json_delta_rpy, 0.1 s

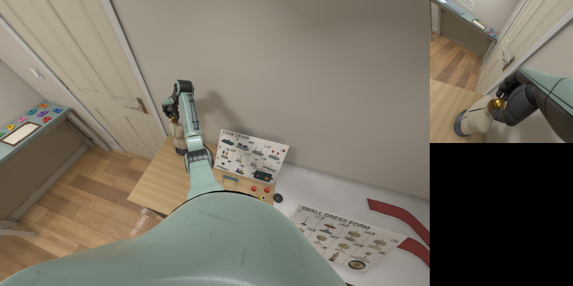R 685 387 354, 0 -1 -100, 42 91 -1, 30, tips 19 31 149, 31 80 150, 8 81 150, -13 48 79. Base. Head 12 54. Camera 101 15 983, 57 12 -81, 20 -98 0

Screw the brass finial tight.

{"arm": {"position": {"x": 0.1, "y": 0.4, "z": -0.2}, "rotation": {"roll": -0.2, "pitch": 0.0, "yaw": 7.5}, "grip": 0.20, "thumb": {"thumb_x": 0.0, "thumb_y": 2.0, "thumb_z": 0.0}, "index": {"index_x": 0.0, "index_y": -2.0, "index_z": 0.0}, "middle": {"middle_x": 0.0, "middle_y": -2.0, "middle_z": 0.0}}}
